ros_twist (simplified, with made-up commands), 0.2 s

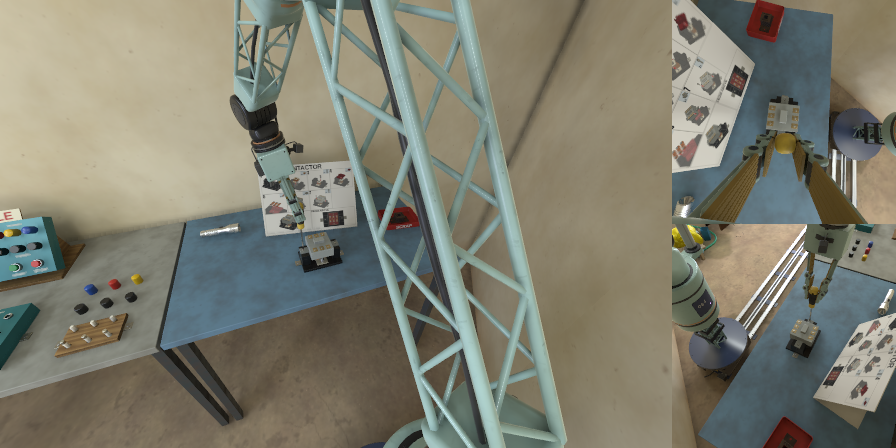R 743 67 246, -3 -23 -97, -100 5 2, 31. Base. Head -20 38. Camera 61 180 725, 74 -27 -61, -34 -94 0

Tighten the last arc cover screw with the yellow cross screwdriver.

twist: {linear: {x: -0.007, y: -0.004, z: -0.001}, angular: {x: 0.00, y: 0.02, z: 1.69}}
gripper: {position: 0.000}
cmd_vel: {linear: {x: 0.000, y: 0.000}, angular: {z: 0.00}}
head: {pan: 0.00, tilt: 0.00}
